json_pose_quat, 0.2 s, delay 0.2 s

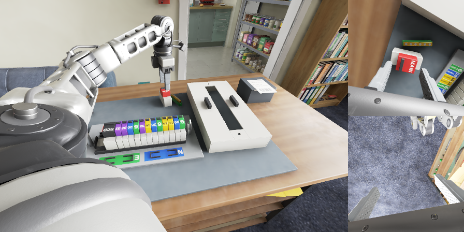R 298 -358 300, 0 0 -100, 0 100 0, 110. L 451 526 101, 0 0 -100, -36 -93 0, 55. Base. Head 49 40. Camera 96 64 411, 51 58 -64, 75 -66 0
{"right": {"position": [0.298, -0.358, 0.300], "rotation": [0.000, 0.000, 1.000, -0.001], "gripper": 0.110}, "left": {"position": [0.451, 0.526, 0.101], "rotation": [0.001, 0.983, -0.181, 0.001], "gripper": 0.055}, "base": [0.000, 0.000, 0.000], "head": [0.850, 0.699]}

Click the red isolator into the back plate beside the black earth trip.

{"left": {"position": [0.451, 0.526, 0.090], "rotation": [-0.001, 0.983, -0.181, 0.002]}, "head": [0.848, 0.699]}
